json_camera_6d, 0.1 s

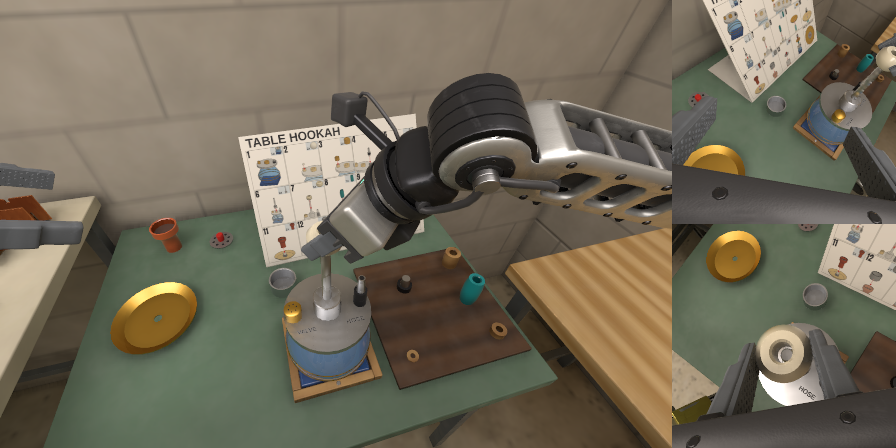R -13 15 367, -53 36 77, 51 -59 63, 43. L -290 -21 305, 58 2 81, 71 48 -51, 110. Base. Head 0 43. Camera 559, 0 -73 -68
{"right": {"position": [-0.013, 0.015, 0.367], "rotation": [-0.679, -0.723, -0.128, 0.509, -0.589, 0.628], "gripper": 0.043}, "left": {"position": [-0.290, -0.021, 0.305], "rotation": [0.405, -0.874, -0.267, 0.707, 0.485, -0.515], "gripper": 0.110}, "base": [0.000, 0.000, 0.000], "head": [-0.001, 0.752]}

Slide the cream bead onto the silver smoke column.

{"right": {"position": [-0.013, 0.019, 0.371], "rotation": [-0.679, -0.723, -0.128, 0.509, -0.589, 0.628], "gripper": 0.033}, "left": {"position": [-0.290, -0.021, 0.305], "rotation": [0.405, -0.874, -0.267, 0.707, 0.485, -0.515], "gripper": 0.110}, "base": [0.000, 0.000, 0.000], "head": [-0.003, 0.751]}
